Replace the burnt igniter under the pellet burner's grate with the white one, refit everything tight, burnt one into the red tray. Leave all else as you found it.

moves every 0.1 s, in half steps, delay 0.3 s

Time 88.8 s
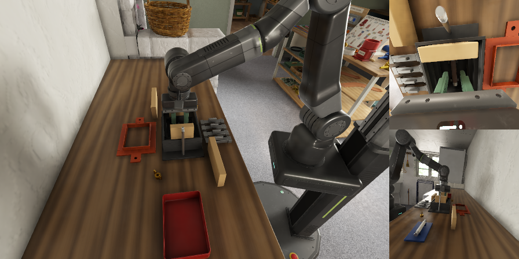C542 R491616380500600500401500486028e569508376

R503512500
R504526501
R504526501
R503520500
R503510500
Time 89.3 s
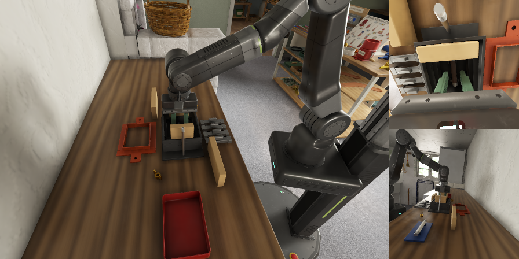C542 R491618380500600500401500486028e568508375

R502502501
R502498501499500502500
R502498501499500502494
hold
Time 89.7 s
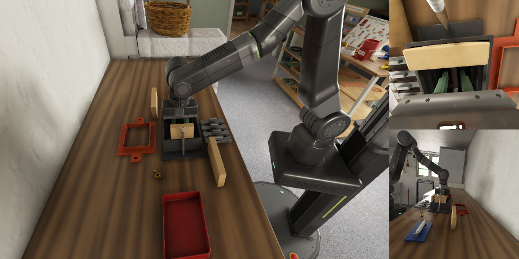C542 R491622380500600500401500486028e567509375

hold
hold
hold
R503498500500500500494
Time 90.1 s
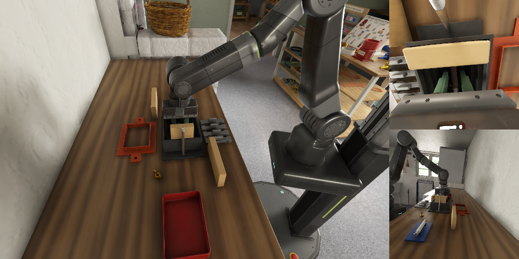C542 R491622380500600500401500486028e567509375

hold
R503498500500500500494
hold
R502498501500500500496
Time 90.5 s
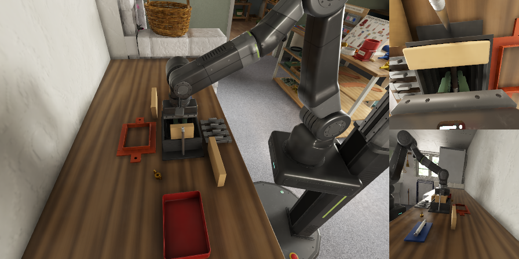C542 R491621380500600500401500486016e567509375

hold
R502498501500500500496
R502498501500500500504
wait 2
R503476500
R503450500
R504422501
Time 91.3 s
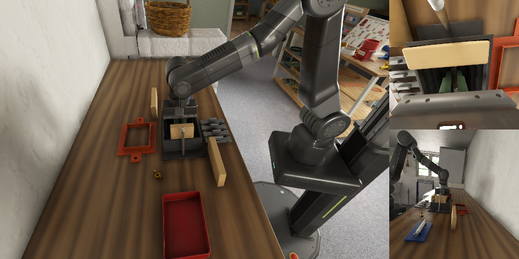C542 R491621380500600500401500486013e566509375

R502404501
R502396501
R502398497
R505408479
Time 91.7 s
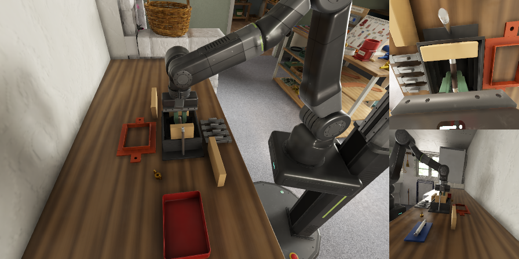C542 R491609380500600500401500486013e574505376

R506424458
R507458430500498500500
R508492412
R509514403
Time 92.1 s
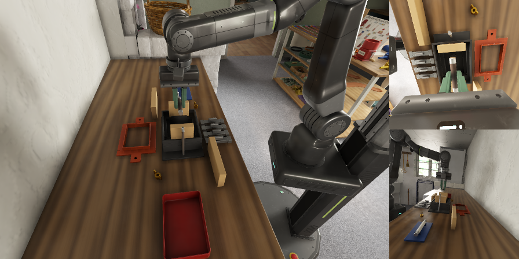C542 R491588377500600500401500487013e581503376

R509524400
R509526400499498502500
R511526401
R511526401498498499500
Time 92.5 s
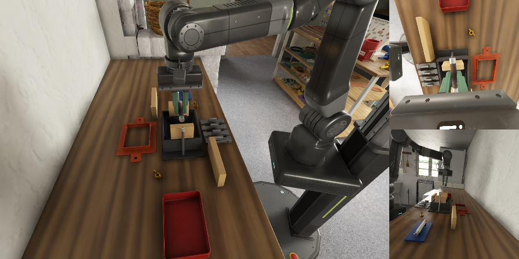C542 R493587357500600500401500486013e581503369

R509526403498498499500
R509526403
R509526403499498502500
R509524403
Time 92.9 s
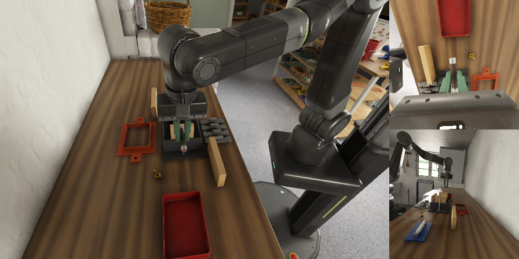C542 R495593335500600500401500484013e579506360

R510528405
R510538413498498499500
R507548426
R504548451
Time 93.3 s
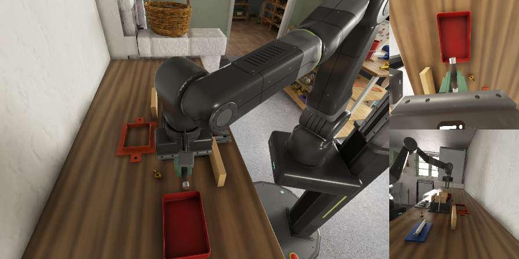C542 R497599313500600500401500483013e575510350

R505544476
R503530492
R503518500
R502508501
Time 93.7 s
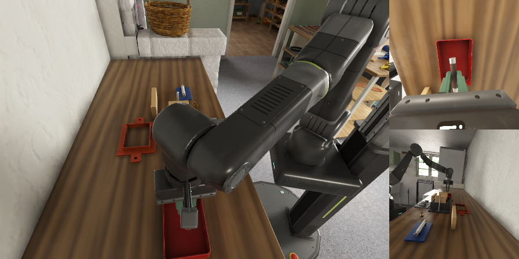C542 R498610299500600500402500482013e572516342

hold
hold
R503498502
R503500502
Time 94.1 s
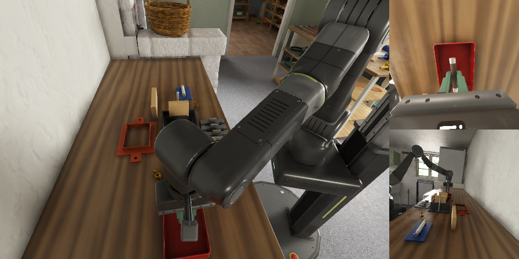C542 R498614298500600500402500482013e571516341

R502516501
R502532501500502500500
R502538501500504500500
R503534502499504502500
R502526504499504502500
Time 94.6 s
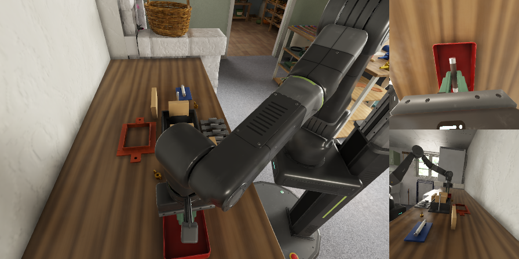C542 R498617298500600500401500483013e570517340

R502516501
R502508501
hold
hold
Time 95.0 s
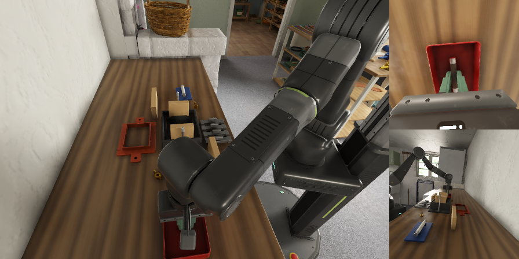C542 R498624298500600499401500486013e568519339

R502500501500500500515
hold
hold
hold
hold
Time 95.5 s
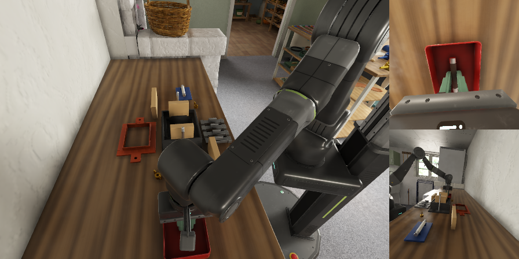C542 R498624298500600500401500486023e568519338

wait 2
R503472502
R502442504
R502414511
R502404521
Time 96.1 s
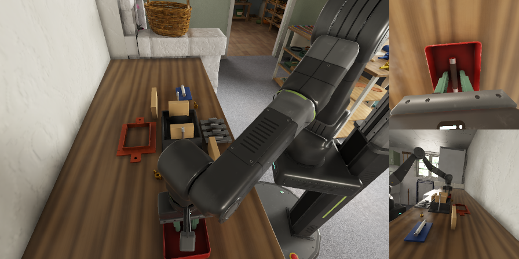C542 R498622298500600500401500486028e569519339

R501414550
R498434580
R498460600
R499480609
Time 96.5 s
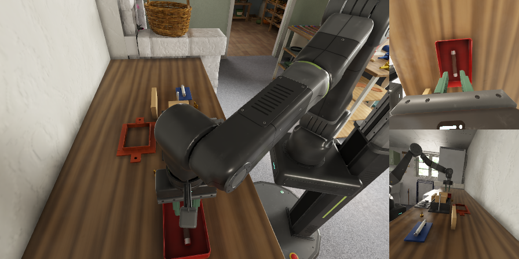C542 R498603303500600499401499486028e574512346

R497490612
R497490612
R498490610
R500490612
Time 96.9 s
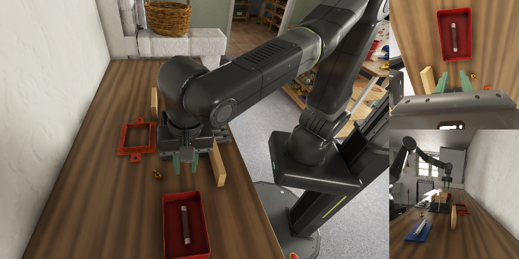C542 R497598327500600499401500486028e578507358

R499490613503502500500
R497488612
R498490610
R498488610
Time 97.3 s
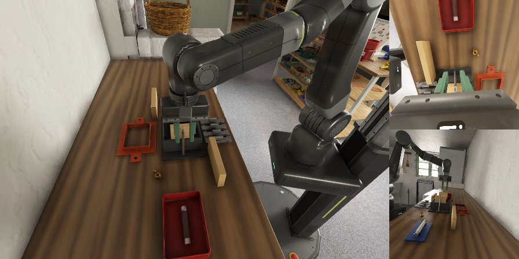C542 R496596351500600500401500486028e581504368

R498490610
R498490610
R497490612
R497488612
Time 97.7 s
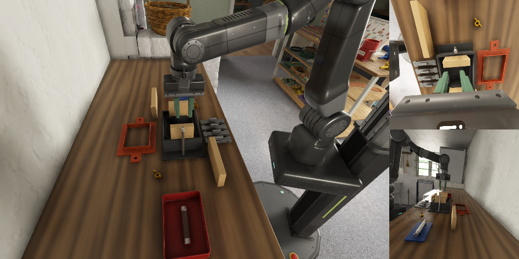C542 R494594376500600500401500486028e581502376

R498488610
R499490609
R498490610
R498490610
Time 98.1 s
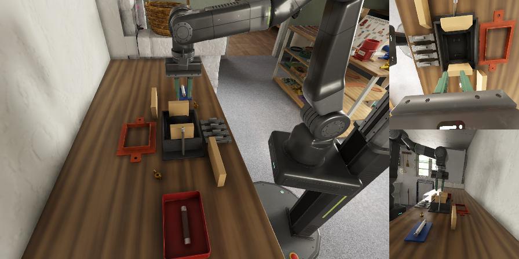C542 R493591401500600500401500486028e579503384

R498490610
R498490610
R498490610
R499498606
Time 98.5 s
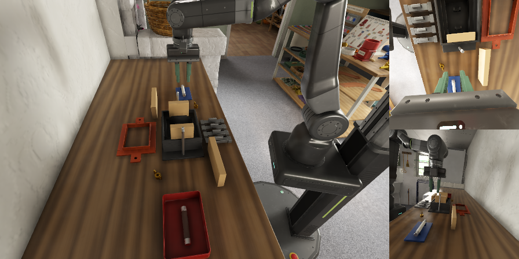C542 R492589425500600500401500486028e575505392

R499524596
R499552579
R500580547
R501594518502502501500
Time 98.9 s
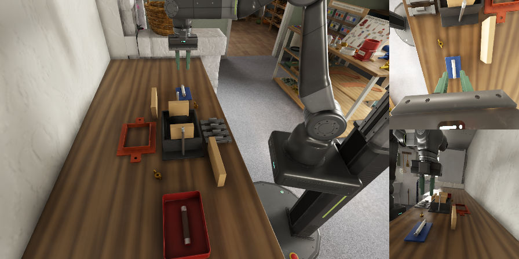C542 R491591449500600500401500486028e568510402

R502584501
R501562498
R502540497
R502524497
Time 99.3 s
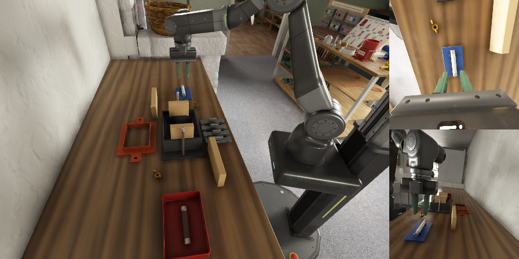C542 R491609456500600500401500487028e562515408

R501510498
R501502498
hold
hold
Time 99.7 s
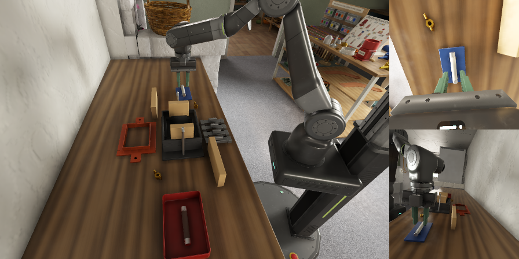C542 R491616456500600500401500487028e560517408

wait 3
R502498497
hold
R501498498
hold
R502498497
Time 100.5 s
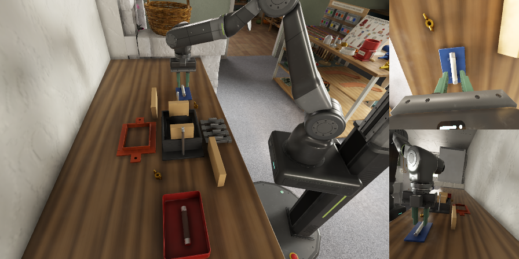C542 R491616455500600500401500487028e560516408

R503492490500498500500
R503488485
R504496488500498500500
R502508494
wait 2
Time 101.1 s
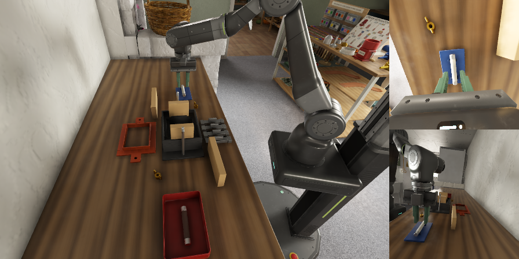C542 R491615453500600500401500486028e561516407

hold
R503512500
R503526500
R503528500
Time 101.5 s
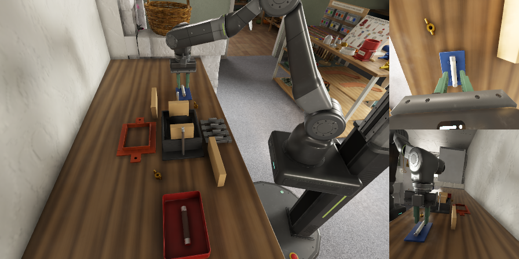C542 R491616453500600500401500486028e560516407

R503520500
R501510498
R501502498
hold
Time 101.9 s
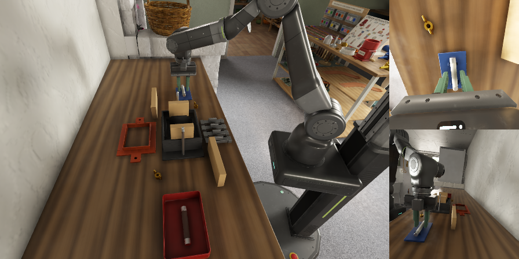C542 R491621453500600500401500486028e558517408

R503498500499502502494
hold
R501498498502500501500
R501498498502498501494
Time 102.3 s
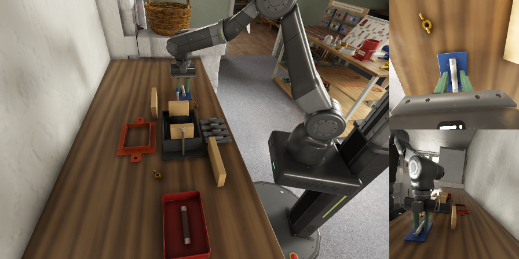C542 R491622453500600500401500486028e558517408

R501498498500500500500
R501498498500500500494
hold
R501500498500500500496
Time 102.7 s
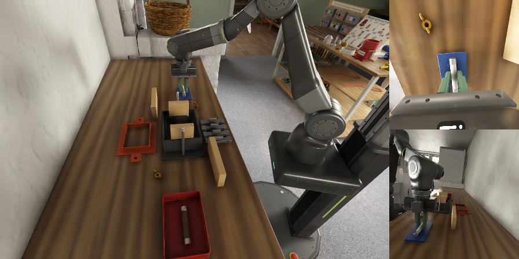C542 R491622453499600500401499486016e558517408

hold
R503500500500500500496
R503500500500500500504
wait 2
R502476497
R502448494
R502424477
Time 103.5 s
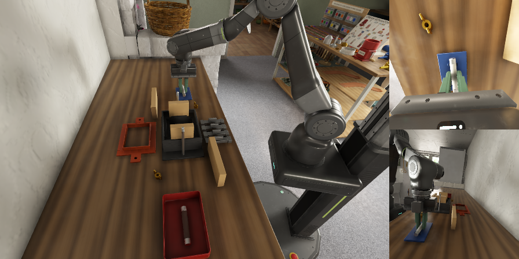C542 R491622453499600500401499486013e558517408

R502416454
R499426430
R500444413
R501456401
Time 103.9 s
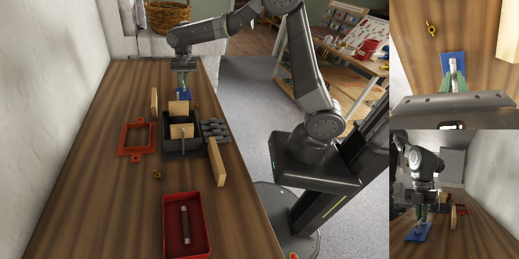C542 R491610450499600500401499486013e564512404

R500462398
R500464398
R502464400
R502464400
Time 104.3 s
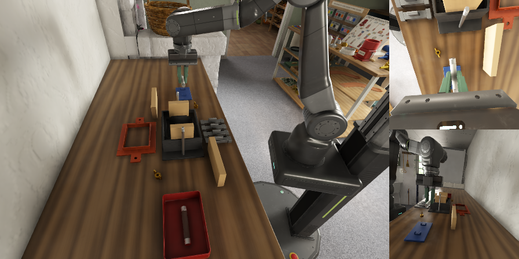C542 R491598431499600500401499486013e572507393

R502464400
R500464398
R499468400
R501486407
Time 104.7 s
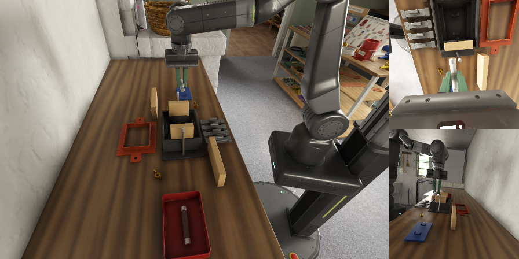C542 R491590408499600500401500486013e578503385

R503510415
R501548441
R501582468
R501598488
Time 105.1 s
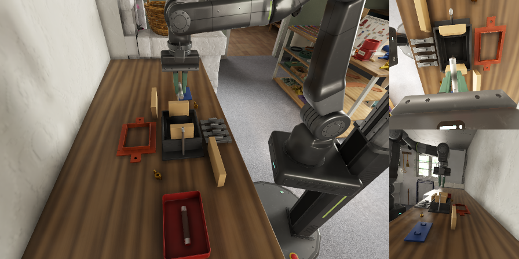C542 R491586387499600500401500486013e580503379

R501596498
R502578501
R503554502
R504534501
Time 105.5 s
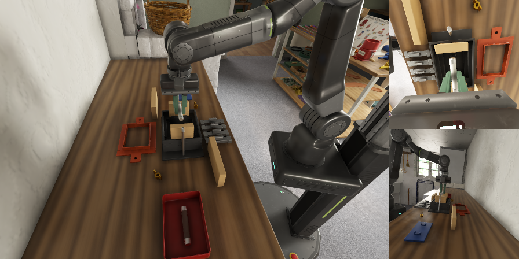C542 R491604380500600500401500486013e574506376

R504520501
R502508501
hold
hold
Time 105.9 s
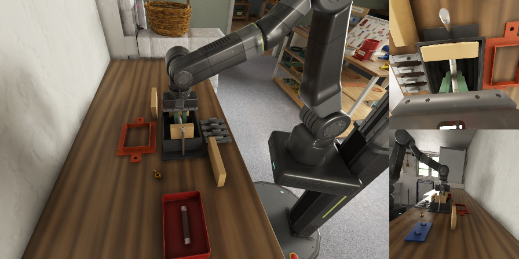C542 R491616380500600500401500486013e570508376

hold
hold
hold
R503498502
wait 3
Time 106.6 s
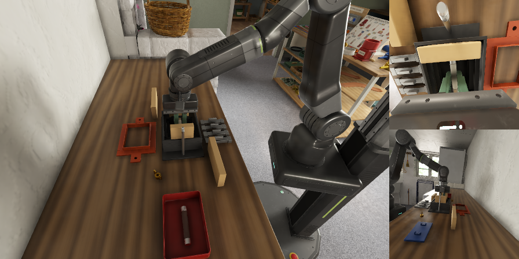C542 R491616380500600500401500486013e569508376

R503508500
R503516500501500498500
R502520501
R502518501
R503514500
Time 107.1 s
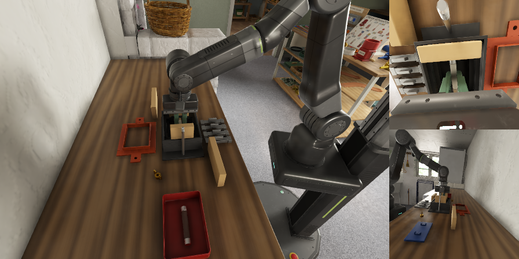C542 R491618380500600500401500486013e568508375

R503510500
hold
hold
R502500501500500500515
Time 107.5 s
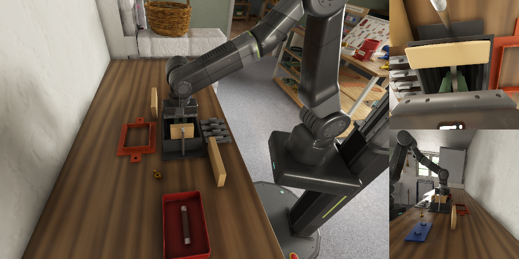C542 R491622380500600501401500486013e566509375

hold
hold
hold
hold
hold
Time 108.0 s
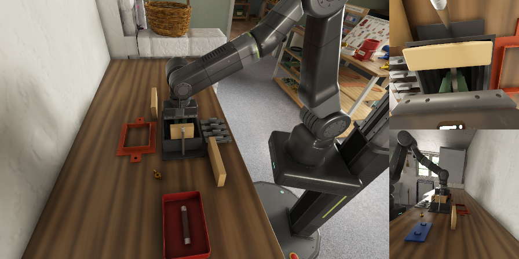C542 R491622380500600501401501486025e566509375

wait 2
R502476501
R503448500499500502516
R514424498
R529416494
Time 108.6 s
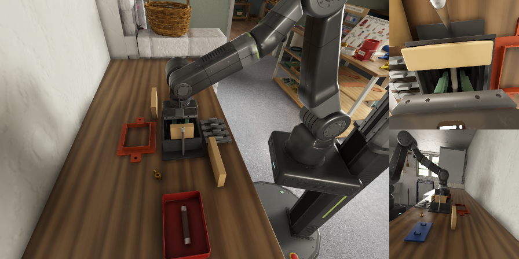C542 R491620380500600501401500486028e567509375

R555434489
R579460484
R594486480
R600506479
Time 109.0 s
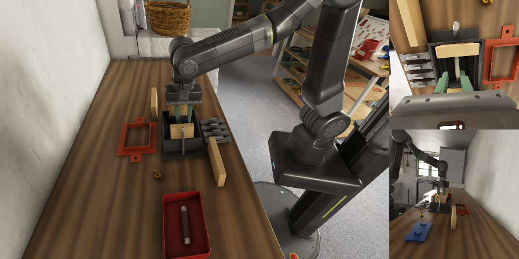C542 R497604379500600500401500486044e580503377

R594526480
R582542483
R553548489
R525544496
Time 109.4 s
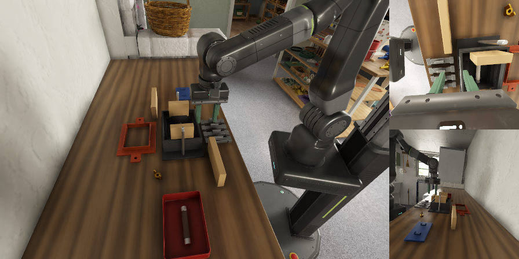C542 R518605375499600500401499486044e597498378

R508534499498500499500
R503522500
hold
hold
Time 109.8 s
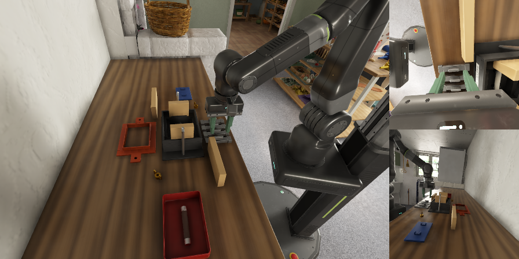C542 R526615373500600500401500486044e598498377

hold
hold
hold
R499500502
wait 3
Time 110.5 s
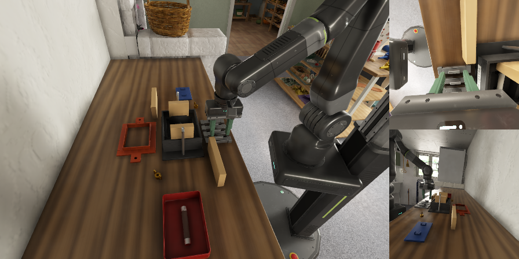C542 R526616373500600500401500486044e597498377

R502514501
R502526501502500501500
R500526500
R503518500
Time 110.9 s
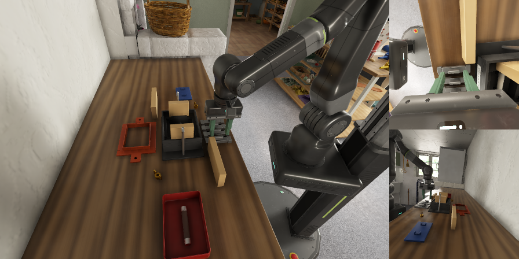C542 R526617373500600500401500486044e596498377

R503510500
hold
hold
R502500501500500500460
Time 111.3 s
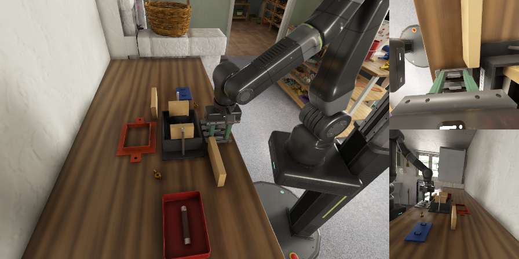C542 R526622373499600500401500486044e593499376

R502500501500500500460
R500498500500500500460
R500498500
R502498501500500500468
R502498501
hold
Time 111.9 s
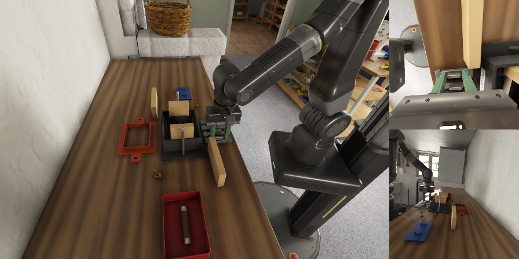C542 R526622373500600500401500486031e593499376

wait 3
R502476501
R499448502
R495422506
R485408511
R462416522500500497500
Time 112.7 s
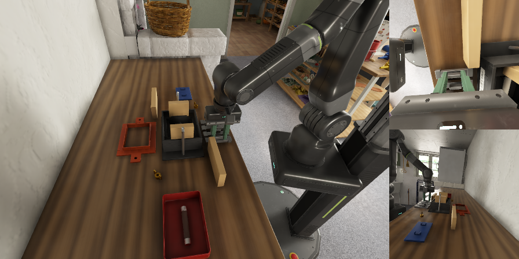C542 R525618373500600500401500486031e596498377

R435438527501500496500
R412464515502500494500
R404482496502500494500
R405502485501500496500
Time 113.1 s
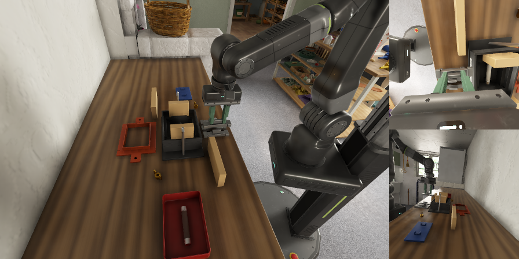C542 R519600377501600500401501486031e598498379

R416518483501500496500
R444532489
R473538493500500500500
R494528498
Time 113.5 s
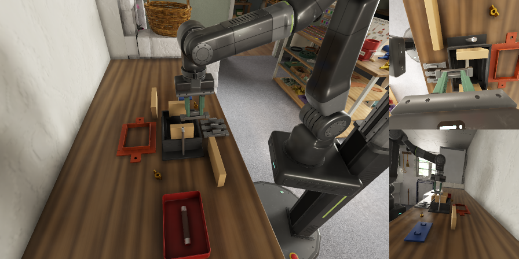C542 R498598375506600501401506486031e578504375

R502518501
R502508501
R503502500
hold
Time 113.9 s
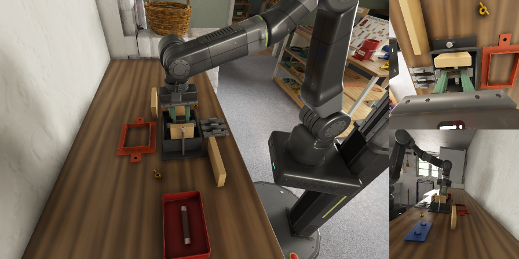C542 R492606374506600502401507486031e572507374

hold
hold
hold
hold
R503498502
